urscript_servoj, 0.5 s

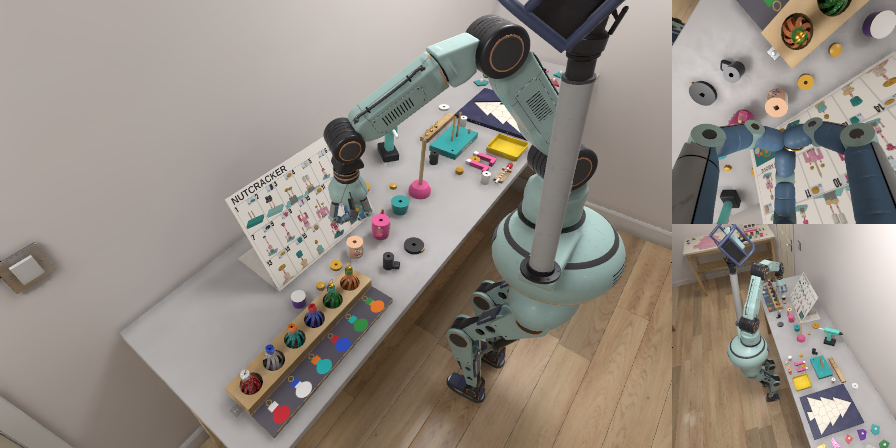R joints -51 26 91 -13 61 41, 341 388 213, 6 -9 -99, 96 29 3, 1, tips 0 -8 131, 8 3 132, -7 5 129. Torso joints 282. Base. Camera -169 996 970, 48 -53 -70, -77 -63 -6
servoj([-0.8975, 0.4526, 1.5842, -0.2333, 1.0647, 0.7155])
rq_move(254)
set_thumb([0.000, -0.008, 0.131])
set_index([0.008, 0.003, 0.132])
set_middle([-0.007, 0.005, 0.129])
set_torso([0.282])
set_base([0.000, 0.000, 0.0000])

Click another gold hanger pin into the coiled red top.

servoj([-0.6890, 0.2833, 1.8353, -0.3114, 1.0036, 1.0165])
rq_move(255)
set_thumb([0.000, -0.002, 0.127])
set_index([0.001, 0.000, 0.128])
set_middle([0.003, 0.000, 0.119])
